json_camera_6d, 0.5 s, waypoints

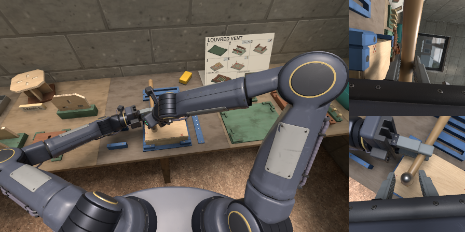R -94 15 660, -36 19 91, 73 -54 41, 44. L -99 -21 729, 93 -29 21, -1 -62 -78, 22. Base. Head 0 53. Camera 701, 0 -60 -80
{"right": {"position": [-0.094, 0.015, 0.660], "rotation": [-0.574, -0.817, -0.057, 0.734, -0.544, 0.408], "gripper": 0.044}, "left": {"position": [-0.099, -0.021, 0.729], "rotation": [-0.359, -0.728, 0.584, -0.013, -0.621, -0.784], "gripper": 0.022}, "base": [0.000, 0.000, 0.000], "head": [-0.001, 0.930]}

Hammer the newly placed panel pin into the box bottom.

{"right": {"position": [-0.094, 0.015, 0.660], "rotation": [-0.575, -0.816, -0.055, 0.734, -0.544, 0.407], "gripper": 0.000}, "left": {"position": [-0.099, -0.021, 0.729], "rotation": [-0.359, -0.728, 0.584, -0.015, -0.621, -0.783], "gripper": 0.036}, "base": [0.000, 0.000, 0.000], "head": [0.000, 0.930]}
